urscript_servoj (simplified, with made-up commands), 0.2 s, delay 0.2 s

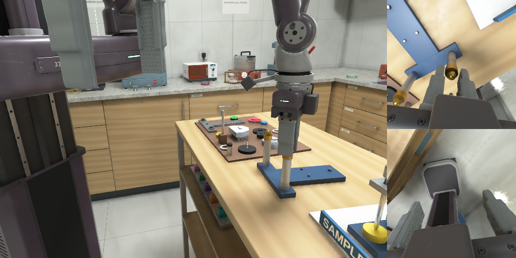R joints -8 2 16 131 0 31 8, 315 -152 1166, 0 0 -100, 0 -100 0, 94. L joints -2 50 14 101 0 15 -7, 446 173 972, 1 0 -100, -16 -99 0, 23. Torso joints 883. Base. Camera 489 -351 1187, -42 85 -33, 90 44 -3
right: servoj([-0.1437, 0.0384, 0.2809, 2.2893, -0.0003, 0.5332, 0.1437])
right: rq_move(0)
left: servoj([-0.0408, 0.8644, 0.2530, 1.7601, 0.0083, 0.2536, -0.1231])
left: rq_move(192)
set_torso([0.883])
set_base([0.000, 0.000, 0.0000])

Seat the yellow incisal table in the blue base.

right: servoj([-0.1439, 0.0377, 0.2810, 2.2901, -0.0004, 0.5330, 0.1440])
left: servoj([-0.0306, 0.8073, 0.2484, 1.7989, 0.0081, 0.2778, -0.0921])
